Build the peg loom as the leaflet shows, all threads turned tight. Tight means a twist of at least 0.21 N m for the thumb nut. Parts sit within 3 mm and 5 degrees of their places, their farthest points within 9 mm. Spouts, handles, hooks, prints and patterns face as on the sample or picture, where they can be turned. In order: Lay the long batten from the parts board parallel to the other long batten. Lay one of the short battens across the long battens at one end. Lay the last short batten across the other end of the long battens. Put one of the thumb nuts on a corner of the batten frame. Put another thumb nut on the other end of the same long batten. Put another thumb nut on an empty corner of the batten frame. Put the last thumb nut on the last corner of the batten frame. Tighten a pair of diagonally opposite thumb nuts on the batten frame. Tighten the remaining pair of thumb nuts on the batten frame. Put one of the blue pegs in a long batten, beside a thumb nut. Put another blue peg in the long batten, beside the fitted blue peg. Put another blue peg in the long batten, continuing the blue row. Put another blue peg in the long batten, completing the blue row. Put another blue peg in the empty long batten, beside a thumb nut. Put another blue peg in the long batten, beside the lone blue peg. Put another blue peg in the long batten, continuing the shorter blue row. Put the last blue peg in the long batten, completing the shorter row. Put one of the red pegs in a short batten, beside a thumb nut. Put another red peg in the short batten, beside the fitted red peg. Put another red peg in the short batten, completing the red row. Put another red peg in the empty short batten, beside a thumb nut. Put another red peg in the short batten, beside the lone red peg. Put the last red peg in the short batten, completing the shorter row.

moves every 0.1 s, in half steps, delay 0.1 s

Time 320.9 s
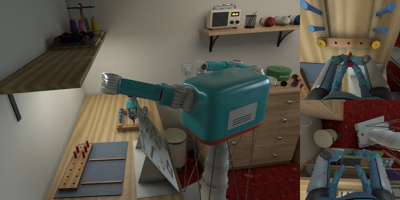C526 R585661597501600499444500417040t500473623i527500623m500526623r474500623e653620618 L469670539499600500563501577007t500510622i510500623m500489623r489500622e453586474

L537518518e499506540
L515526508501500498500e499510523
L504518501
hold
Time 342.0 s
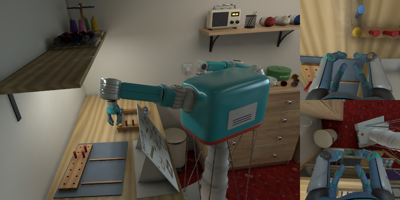C526 R585661597501600499444500417040t500473623i527500623m500526623r474500623e653620618 L437671524500600500563500578027t500521623i520500623m500480623r480500623e454588462

L432498420
L432498420500498500500
L433498422
L433498422
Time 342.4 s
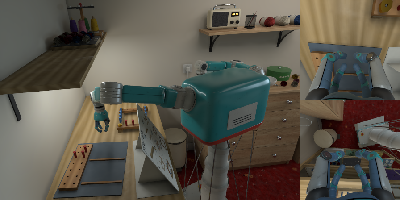C526 R585661597501600499444500417040t500473623i527500623m500526623r474500623e653620618 L422671507501600500563499578027t500521623i520500623m500480623r480500623e457588452

L430498421
L433498422
L441502430
L451510442
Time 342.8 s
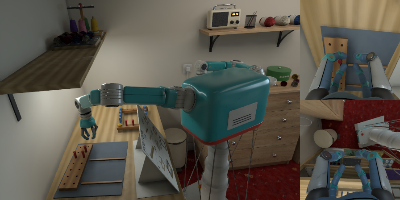C526 R585661597501600499444500417040t500473623i527500623m500526623r474500623e653620618 L408671490501600500562499578027t500521623i520500623m500480623r480500623e458589448

L468530462
L483550480
L494550493e488508529
L499538498
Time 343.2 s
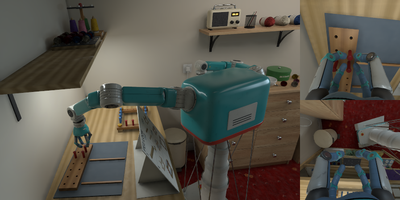C526 R585661597500600499444500417040t500473623i527500623m500526623r474500623e653620618 L401680483501600500563500578027t500521623i520500623m500480623r480500623e457591450

L501516502
hold
hold
hold
L502498499t500497500i496500500m500504500r503500500
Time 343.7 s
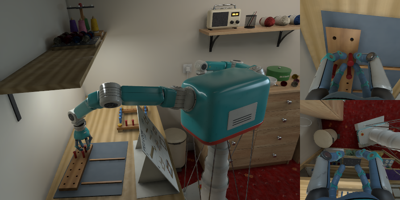C526 R585661597501600499444500417040t500473623i527500623m500526623r474500623e653620618 L401683483500600500563500578027t500521623i520500623m500480623r480500623e455592454

Lt500496500r504500500
Lt500496500i495500500m500505500
Lt500496500i495500500m500505500r504500500
L502498499t500496500i495500500m500505500r504500500
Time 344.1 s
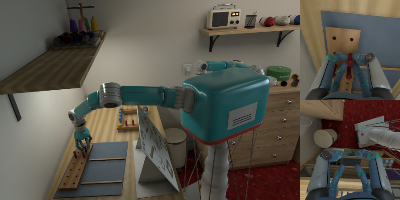C526 R585661597501600499444500417040t500473623i527500623m500526623r474500623e653620618 L401683483500600500563500578019t500517623i516500623m500484623r484500623e455592454

Lt500496500i495500500m500505500r504500500
Lt500496500i495500500m500505500r504500500
L499494498t500496500r505500500
L499480498t500498499i496500498m500504498r503500498
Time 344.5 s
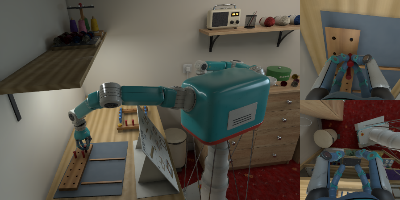C526 R585661597501600499444500417040t500473623i527500623m500526623r474500623e653620618 L402683483500600500563500578010t500512623i511500624m500489624r487500623e455592453

L502458499t500492495i487500492m500513492r512500493
L506432505t500487491i479500485m500521485r520500486
L510414514t500485490i477500484m500523484r522500485
L523422535t500486491i478500485m500522485
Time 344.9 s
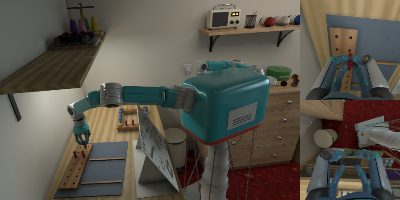C526 R585661597501600499444500417040t500473623i527500623m500526623r474500623e653620618 L402673484500600500563500578007t500511622i509500622m500491622r489500622e457590450

L536444558i479500486m500521486r521500486
L548470577
L556490590
L559498593
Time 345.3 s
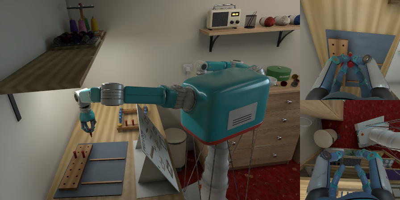C526 R585661597501600499444500417040t500473623i527500623m500526623r474500623e653620618 L410663498500600500563500578006t500511622i509500622m500491622r489500622e459588447

L558498595
L560498595
L559498593
L559496593e487490562
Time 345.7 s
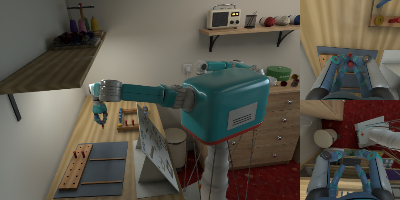C526 R585661597501600499444500417040t500473623i527500623m500526623r474500623e653620618 L423663518500600500563500578006t500511622i509500622m500491622r489500622e456588456

L559496593
L560496595
L557498593
L557498593
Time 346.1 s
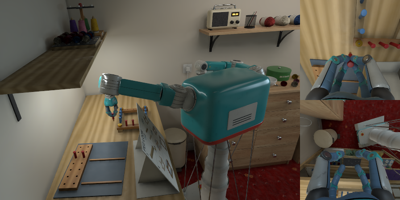C526 R585661597501600499444500417040t500473623i527500623m500526623r474500623e653620618 L436663539500600500563500578006t500511622i509500622m500491622r489500622e453586471

L559498593
L559498593e510496589
L557498593
L559496593
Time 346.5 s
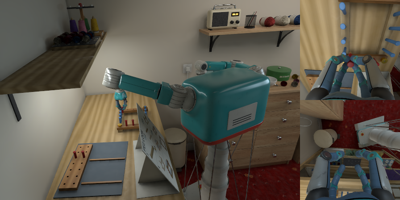C526 R585661597501600499444500417040t500473623i527500623m500526623r474500623e653620618 L448664560500600500563500578006t500511622i509500622m500491622r489500622e454586489

L559496593
L559498591
L559498593501502502500
L557500591
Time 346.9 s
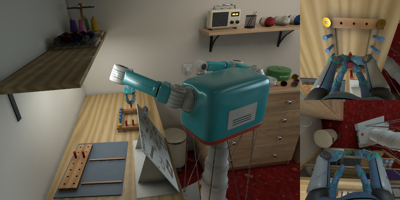C526 R585661597501600499444500417040t500473623i527500623m500526623r474500623e653620618 L461664581500600500563500578006t500511622i509500622m500491622r489500622e459587509

L556506588
L544528568502500499500
L531546547
L515548523
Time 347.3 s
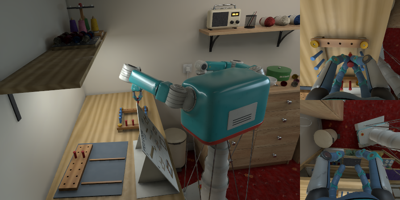C526 R585661597500600499444500417040t500473623i527500623m500526623r474500623e653620618 L471668598500600500563500578006t500511622i509500622m500491622r489500622e469593527

L506538507
L499520498
L499506498
L499498498
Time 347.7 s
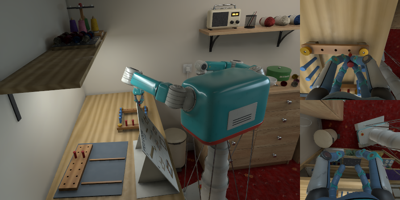C526 R585661597501600499444500417040t500473623i527500623m500526623r474500623e653620618 L472675600500600500563500577006t500511622i509500622m500491622r489500622e471598531

hold
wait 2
L498498501
L497502503
L499504502
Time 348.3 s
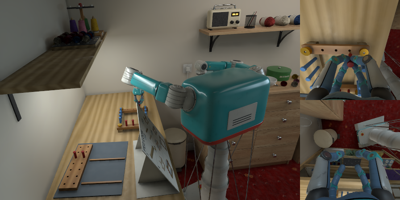C526 R585661597501600499444500417040t500473623i527500623m500526623r474500623e653620618 L472675600500600501563500577006t500511622i509500622m500491622r489500622e471599531

L499504502
L500504500
L500506500
L501510498
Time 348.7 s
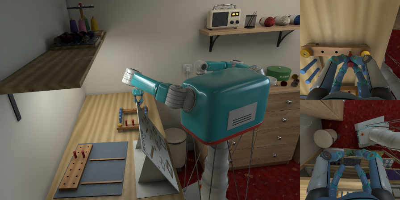C526 R585661597501600499444500417040t500473623i527500623m500526623r474500623e653620618 L472677601500600500563500578006t500511622i509500622m500491622r489500622e471600532

L501514498e504504505
L501518498
L501518498
L501522496
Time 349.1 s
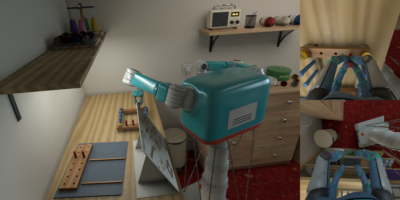C526 R585661597500600499444500417040t500473623i527500623m500526623r474500623e653620618 L472679601500600501563499577006t500511622i509500622m500491622r489500622e472601532

L499520498
L499514498
hold
hold
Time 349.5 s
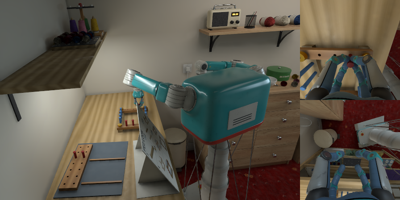C526 R585661597500600499444500417040t500473623i527500623m500526623r474500623e653620618 L472681601500600501563499578006t500510621i509500622m500491622r489500622e472602533

L501504498t500490494i484501490m499516490r516501490
L501496498t500496498i494500497m500506497r506500497
L502494499t500501500i501500500m500499500r499500500
L502490499t500502500i502500500m500498500r498500500
L501476498t500503500i503500500m500497500r497500500
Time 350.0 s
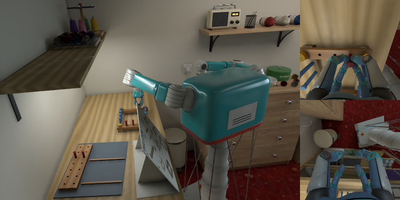C526 R585661597501600499444500417040t500473623i527500623m500526623r474500623e653620618 L472681601500600500563500577009t500512622i510500622m500490622r488500622e472602533

L499460496t500504500i503500500m500497500r497500500
L492450486t500507500i508500500m500493500r494500500
L482450468t500505501m500493500
L466464443r496500501
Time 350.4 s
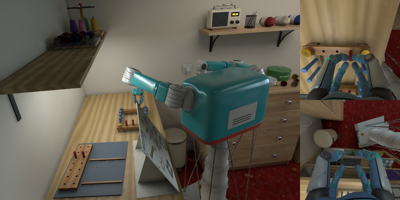C526 R585661597501600499444500417040t500473623i527500623m500526623r474500623e653620618 L471674600500600501563500577018t500517622i514500623m500485623r484500622e471598531

L454480422
L446490412
L444496410
L443498409
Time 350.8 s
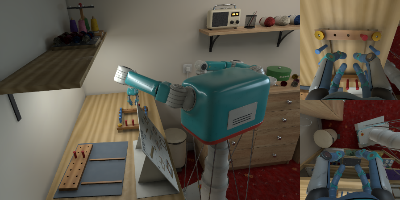C526 R585661597501600499444500417040t500473623i527500623m500526623r474500623e653620618 L462669585500600501563499577026t500520623i520500623m500480623r480500623e462592516

L443498409
L446496410
L446498410
L446498410
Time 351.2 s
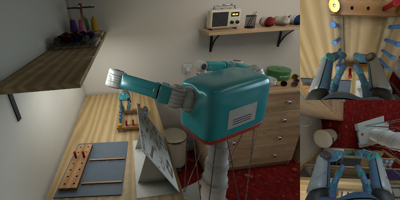C526 R585661597501600499444500417040t500473623i527500623m500526623r474500623e653620618 L450670566500600501563499577027t500520623i520500623m500480623r480500623e454590498

L446498410
L444496410
L444498410498498501500
L444498410
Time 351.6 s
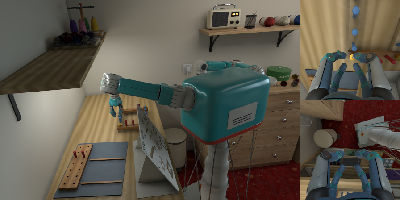C526 R585661597501600499444500417040t500473623i527500623m500526623r474500623e653620618 L437670546500600501563499578027t500520623i520500623m500480623r480500623e452589480

L444498410
L443498409
L446496410
L446496410
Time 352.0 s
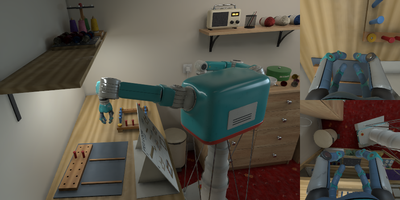C526 R585661597501600499444500417040t500473623i527500623m500526623r474500623e653620618 L425670527500600500563500578027t500520623i520500623m500480623r480500623e453589465

L444498410
L444498410
L444498410
L444498410
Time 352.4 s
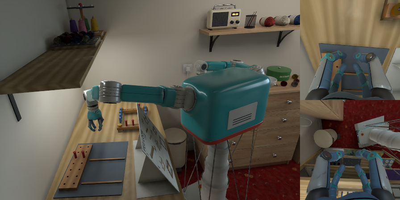C526 R585661597501600499444500417040t500473623i527500623m500526623r474500623e653620618 L413670507500600500563500578027t500520623i520500623m500480623r480500623e455589455

L444498412
L444498412
L446500412
L449508415
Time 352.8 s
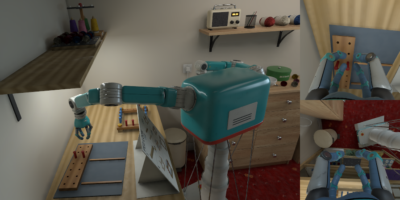C526 R585661597500600499444500417040t500473623i527500623m500526623r474500623e653620618 L401670488500600500563500578027t500520623i520500623m500480623r480500623e457590450

L454518424500500500500
L468540451
L484556476
L495552491
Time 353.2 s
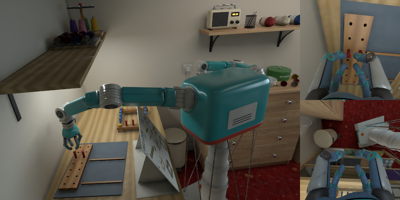C526 R585661597500600499444500417040t500473623i527500623m500526623r474500623e653620618 L391674473500600500562500578027t500520623i520500623m500480623r480500623e455593453

L499538496e494516521
L501520498
hold
hold
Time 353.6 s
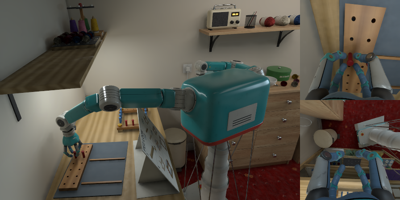C526 R585662597501600499444500417040t500473623i527500623m500526623r474500623e652621618 L391684472500600500563500578027t500520623i520500623m500480623r480500623e453597457

hold
Lt500496500i496500500m500503500r504500500
L500498500500502500500t500495500m500504500r505500500
L500498500500500500500t500495500i495500500r505500500
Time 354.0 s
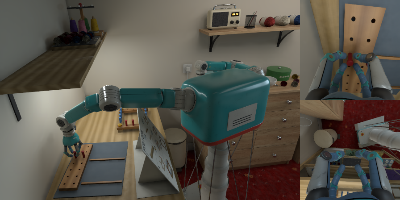C526 R585661597500600499444500417040t500473623i527500623m500526623r474500623e652620618 L391683472500600500563500578026t500519623i520500623m500480623r481500623e453597457

Lt500495500i495500500m500504500r505500500
Lt500495500i495500500m500504500r505500500
Lt500495500i495500500m500504500r505500500
Lt500496500i495500500m500504500r505500500
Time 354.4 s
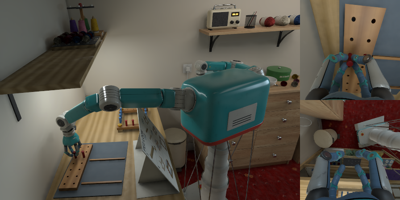C526 R585661597501600499444500417040t500473623i527500623m500526623r474500623e652620618 L391683472500600500563500578015t500513623i514500623m500485623r486500623e453597457

L501494498i496500500m500505500
L501480498t500497498i495500497m500504498r505500497
L502460499t500491495i487500492m500513493r514500492
L504432505t500487491i480500487m500519487r520500486
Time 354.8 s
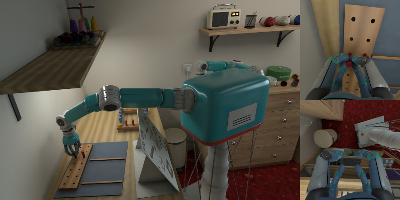C526 R585661597501600499444500417040t500473623i527500623m500526623r474500623e652620618 L391682472500600500563500578010t500510624i512500624m500487624r489500624e454596456

L508414512i481500489m500518489r519500488
L521424533t500487492i480500487m500520488r520500487
L532444557t500486491i478500485m500521486r521500485
L542468577m500522486r522500485
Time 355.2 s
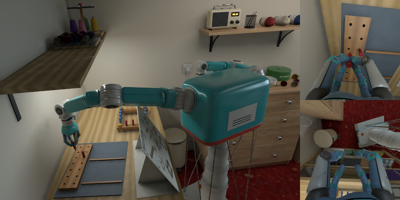C526 R585661597501600499444500417040t500473623i527500623m500526623r474500623e652620618 L393667475500600500562500578007t500508622i511500623m500488622r491500622e457591450

L550488589
L554496595
L556498594
L556498594
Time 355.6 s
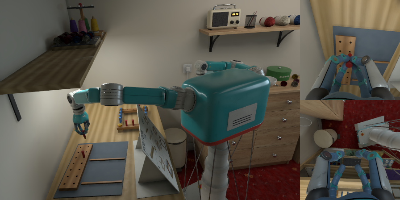C526 R585661597501600499444500417040t500473623i527500623m500526623r474500623e652620618 L403663494500600500562500578007t500508622i510500622m500488622r491500622e457590451

L554498595
L554496595
L554498595e489492553
L554498595
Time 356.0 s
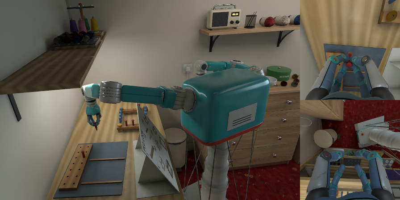C526 R585661597501600499444500417040t500473623i527500623m500526623r474500623e652620618 L414663515500600500562500578007t500508622i510500622m500488622r491500622e455589458

L554496596
L556498594
L554498595
L554496595
